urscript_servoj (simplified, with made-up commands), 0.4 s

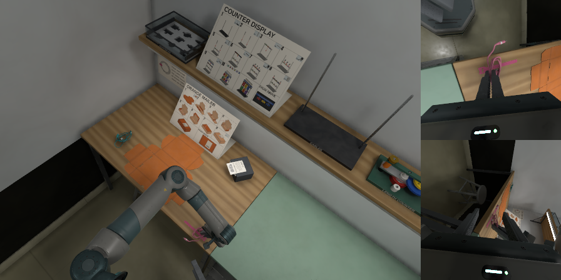R joints -22 1 -8 127 58 -67 27, 372 24 862, 39 86 -34, 14 31 94, 70. L joints 85 11 -117 98 80 -86 90, 524 97 855, 1 40 -92, 1 92 40, 5. Torso joints 790. Base. Camera 125 -74 2308, 49 29 -82, 64 -76 11
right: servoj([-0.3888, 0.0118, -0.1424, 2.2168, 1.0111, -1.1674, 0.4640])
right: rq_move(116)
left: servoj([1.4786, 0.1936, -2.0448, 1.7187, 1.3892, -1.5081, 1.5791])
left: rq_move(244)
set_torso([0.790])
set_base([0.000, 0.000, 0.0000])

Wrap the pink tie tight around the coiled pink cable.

right: servoj([-0.3805, 0.0102, -0.1429, 2.2035, 1.0106, -1.1640, 0.4605])
left: servoj([1.4754, 0.2277, -2.0318, 1.7416, 1.3755, -1.4499, 1.5688])
left: rq_move(255)
set_base([0.000, 0.000, -0.0004])
